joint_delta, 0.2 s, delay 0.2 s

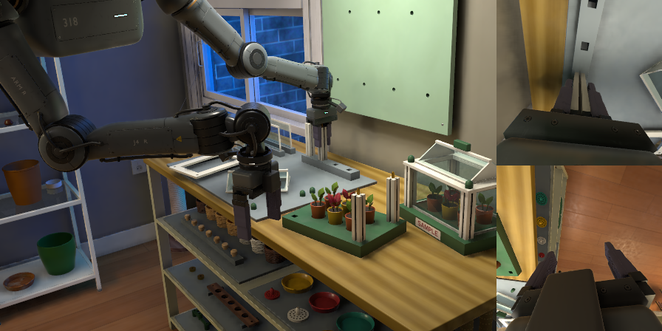R joints 16 -10 -30 79 -2 -98 34, 463 22 176, 0 0 -100, 0 -100 0, 94. L joints 18 33 74 40 35 -73 45, 183 785 100, 0 0 -100, -41 -91 0, 27. Torso joints 654. Base. Camera 1068 -785 643, -58 75 -32, 80 59 -7

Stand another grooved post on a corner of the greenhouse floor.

L488487475560537448480474 B500500500
